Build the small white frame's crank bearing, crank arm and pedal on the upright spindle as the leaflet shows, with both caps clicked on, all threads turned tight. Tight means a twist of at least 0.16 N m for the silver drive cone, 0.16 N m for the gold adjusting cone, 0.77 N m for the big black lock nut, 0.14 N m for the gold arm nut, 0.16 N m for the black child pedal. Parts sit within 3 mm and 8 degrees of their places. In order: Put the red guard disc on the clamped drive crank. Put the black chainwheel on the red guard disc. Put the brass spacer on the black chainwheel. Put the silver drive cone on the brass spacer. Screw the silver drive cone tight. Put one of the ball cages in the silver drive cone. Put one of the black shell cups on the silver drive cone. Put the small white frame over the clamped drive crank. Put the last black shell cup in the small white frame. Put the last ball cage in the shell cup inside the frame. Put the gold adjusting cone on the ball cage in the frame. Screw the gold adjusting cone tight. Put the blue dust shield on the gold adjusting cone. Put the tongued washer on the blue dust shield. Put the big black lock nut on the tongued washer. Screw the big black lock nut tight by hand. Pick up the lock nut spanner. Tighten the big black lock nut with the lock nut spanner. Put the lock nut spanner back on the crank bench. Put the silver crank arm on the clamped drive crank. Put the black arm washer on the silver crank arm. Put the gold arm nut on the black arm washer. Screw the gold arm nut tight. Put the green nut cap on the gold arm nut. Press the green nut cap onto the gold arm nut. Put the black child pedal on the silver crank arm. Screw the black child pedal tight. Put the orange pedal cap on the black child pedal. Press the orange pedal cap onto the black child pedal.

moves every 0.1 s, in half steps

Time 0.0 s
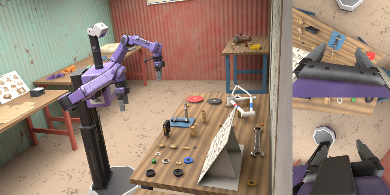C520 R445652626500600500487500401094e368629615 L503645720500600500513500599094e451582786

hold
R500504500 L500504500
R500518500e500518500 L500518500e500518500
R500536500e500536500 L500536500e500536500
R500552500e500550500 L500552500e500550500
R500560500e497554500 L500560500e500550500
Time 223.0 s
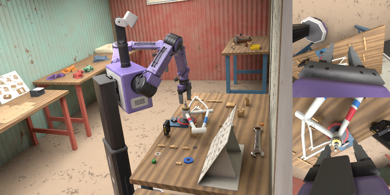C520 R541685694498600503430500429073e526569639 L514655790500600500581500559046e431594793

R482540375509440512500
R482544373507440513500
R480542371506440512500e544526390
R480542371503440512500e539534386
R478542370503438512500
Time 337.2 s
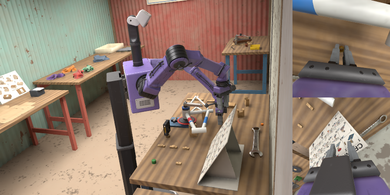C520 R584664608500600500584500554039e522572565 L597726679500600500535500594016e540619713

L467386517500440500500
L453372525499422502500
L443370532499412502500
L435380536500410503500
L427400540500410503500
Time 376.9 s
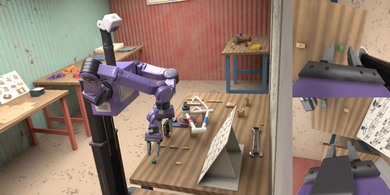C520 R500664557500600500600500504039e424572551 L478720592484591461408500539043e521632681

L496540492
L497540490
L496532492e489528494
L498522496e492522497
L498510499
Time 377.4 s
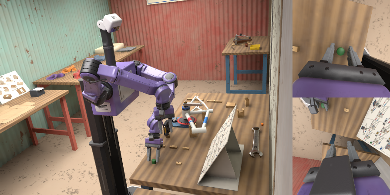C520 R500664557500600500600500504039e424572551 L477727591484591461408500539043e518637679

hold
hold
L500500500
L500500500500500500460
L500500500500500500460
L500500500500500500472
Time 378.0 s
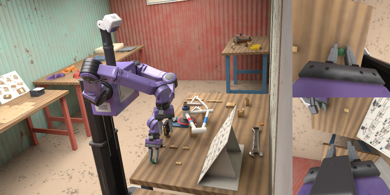C520 R500664557500600500600500504039e424572551 L477728591484591461408500539025e518638678

hold
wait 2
L500488500
L502474504500496500500
L514458518500482500500
L527450541500462500500e530458536
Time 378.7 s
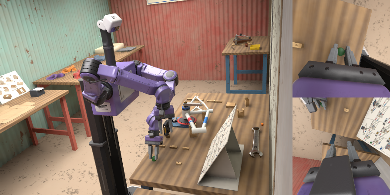C520 R500664557500600500600500504039e424572551 L478722592487591460405500532025e520634679

L549450568500438500500e541460562
L564452591502418501500e543466578
L572456603502406501500e540468583
L574456607500402500500e530474579
L573458609501400498500e524476574
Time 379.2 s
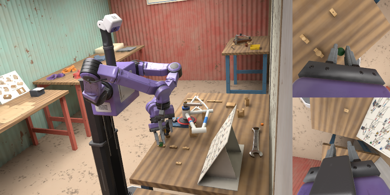C520 R500664557500600500600500504039e424572551 L493712614514590460406499466025e529626696

L575458610501400498500
L573458611503400500500
L574458614503400500500e508458559
L570458616503400500500e507460560
L569458618503400500500e503458562
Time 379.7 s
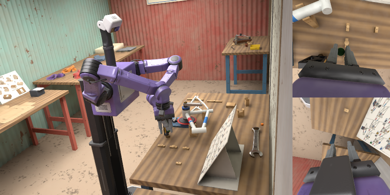C520 R500664557500600500600500504039e424572551 L510701640538591481458499409025e532618712

L569458618503400500500e498448562
L566458618503400500500e493448562
L563458619503400500500e489448570
L561456617503400500500e484450573
L560458619504400501500e479456577
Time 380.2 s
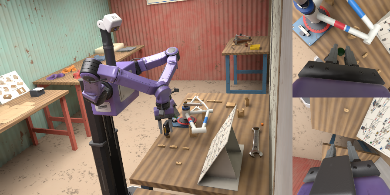C520 R500664557500600500600500504039e424572551 L525691667540591514535499407025e530607729

L559458618504400501500
L557458617503400502500
L557456614502402501500
L553456611502404501500e460480578
L548460602503410500500e463488568
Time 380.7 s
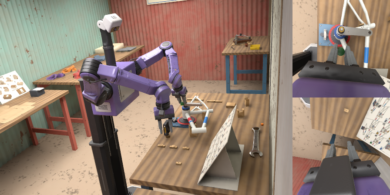C520 R500664557500600500600500504039e424572551 L538681693518591537591500458025e522599748

L538470579502428501500
L526480555502450501500
L514488528502474501500
hold
hold
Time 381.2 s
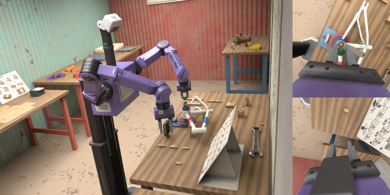C520 R500664557500600500600500504039e424572551 L542678702505591541599500487025e518598755

L500500500
hold
L500502503
L502510517
L504518531
L503520532
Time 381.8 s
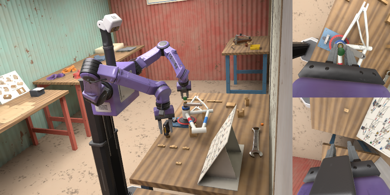C520 R500664557500600500600500504039e424572551 L543679705505591542599500487025e517599757

L502518524501500498500
L501514511
L500512503
L500510500
L500510500
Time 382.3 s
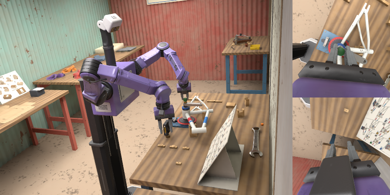C520 R500664557500600500600500504039e424572551 L543683708506591542599500487025e516601759

L500512500
L500514500
L500514500
L500518500
hold
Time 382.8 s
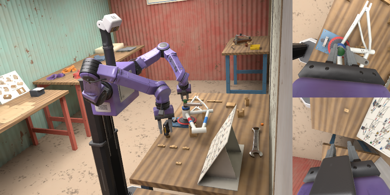C520 R500664557500600500600500504039e424572551 L543686708506591542599500487025e517602758

L500504500
L499502502500500500500
hold
hold
L500502500500500500510
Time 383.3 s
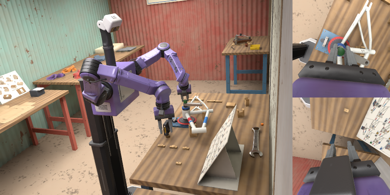C520 R500664557500600500600500504039e424572551 L543686708506590542599500487025e517602758

L500502500500500500509
hold
hold
L500498500499500502500
L500496497489500501500
L499494494476500505500
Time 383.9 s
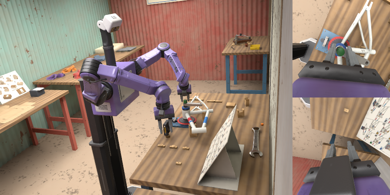C520 R500664557500600500600500504039e424572551 L543686708505591541599500487034e516603759

L499490492455500506500
L497486490441500508500
L499486492445500506500
L498490493459500504466
L499494494478500503500
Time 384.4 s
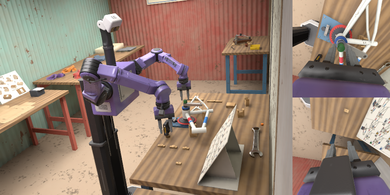C520 R500664558500600500600500504039e424572551 L543684706501600504599500487034e503614776

hold
hold
hold
hold
L499502502
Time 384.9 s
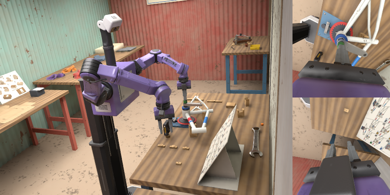C520 R500664557500600500600500504039e424572551 L543683705500600500599500487000e501615777

L500506500
L500510500
L500514500
L500514500
L500518500
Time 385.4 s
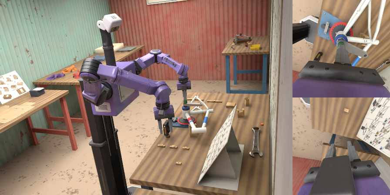C520 R500664557500600500600500504039e424572551 L543684705500600500599500487000e501615777

L500524500
L500528500
L500532500
L500534500
L499532502
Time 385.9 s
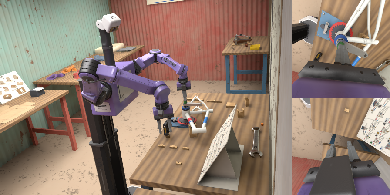C520 R499664557500600500600500504039e425572551 L543685705502600500599498486000e502615777

L499524502
L499516502
L500506500
L500498500500500503534
L500496500
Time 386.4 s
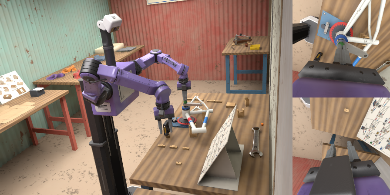C520 R500664557500600500600500504039e424572551 L543685705500600500599500487002e501615777

L500496500500500500500
hold
L500500500
L500508500
L500516500
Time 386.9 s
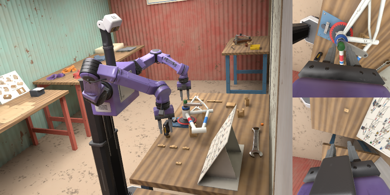C520 R500664557500600500600500504039e424572551 L543684705500600500599500487034e501615777

L500520500
L500520500
hold
L499506502
hold
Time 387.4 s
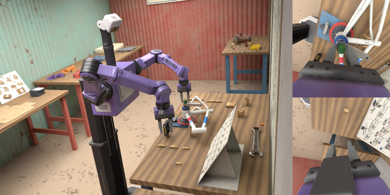C520 R500664557500600500600500504039e424572551 L543688705500600500599500487034e502615776

hold
hold
L501500498500500500497
hold
L500500500
